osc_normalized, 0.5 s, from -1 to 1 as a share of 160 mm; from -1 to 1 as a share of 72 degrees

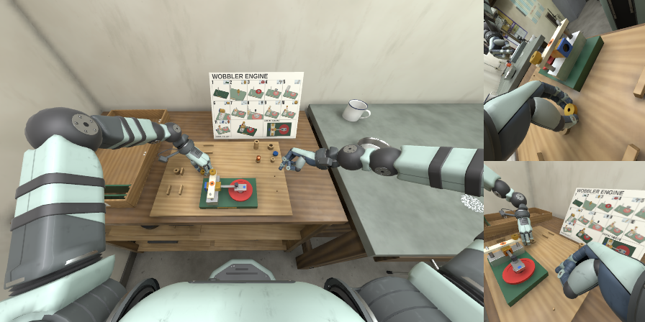R 443 -138 140, -25 67 -69, 94 35 0, 0, tips 18 37 68, 14 41 105, 5 37 62, -9 34 56. L 505 163 28, -1 1 -100, 34 94 1, 19, tips 13 -23 105, 20 -54 105, 5 -55 105, -8 -34 56. Base. Head 0 53. Camera 129 -1 596, 60 0 -80, 0 -100 0

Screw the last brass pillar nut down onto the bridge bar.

[0.000, 0.000, 0.000, 0.000, 0.000, 0.000, 1.00, 0.000, 0.000, 0.000, 0.000, 0.000, 0.000, 0.000, 0.000, 0.000, 0.000, 0.000, 0.000, 0.000, 0.000, 0.000, 0.000, 0.000, 0.000, 0.92, 0.002, -0.035, -0.008, -0.005, 0.012, -0.002, 0.000, 0.000, 0.000, 0.000, 0.000, -0.019, 0.000, 0.000, 0.000, 0.000, 0.000]
